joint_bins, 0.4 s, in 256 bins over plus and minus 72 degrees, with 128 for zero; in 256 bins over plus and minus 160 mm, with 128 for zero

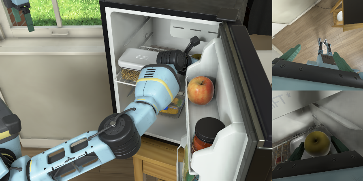R joints 118 30 -96 53 -100 44 24, 773 -277 1295, 86 11 -50, 12 -99 -1, 86. L joints 163 38 -110 84 -44 115 -132, 351 252 1430, 0 0 -100, 0 -100 0, 110. Torso joints 504. Camera 15 -830 1906, 49 61 -62, 75 -66 -4

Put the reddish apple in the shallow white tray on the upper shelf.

139 138 124 147 126 134 138 200 128 128 128 128 128 128 128 255 128
